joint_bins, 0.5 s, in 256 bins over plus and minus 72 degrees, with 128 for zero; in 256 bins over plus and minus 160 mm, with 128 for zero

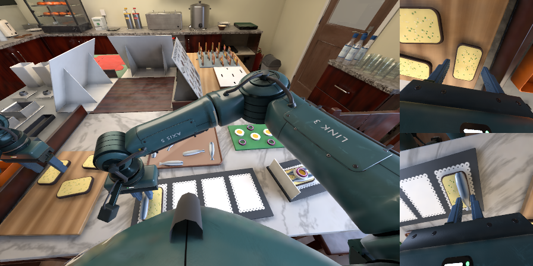R joints 92 -13 -102 94 -88 77 -77, 283 145 47, -1 0 -100, -6 100 0, 19. L joints 84 84 -95 97 -92 78 9, 397 488 42, 2 -1 -100, 7 100 -1, 74. Torso joints 388. Base. Camera 111 -5 469, 70 -5 -71, -7 -100 0

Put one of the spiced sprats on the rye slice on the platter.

126 128 126 127 126 126 128 80 126 127 127 127 128 125 128 115 128 128 128 128
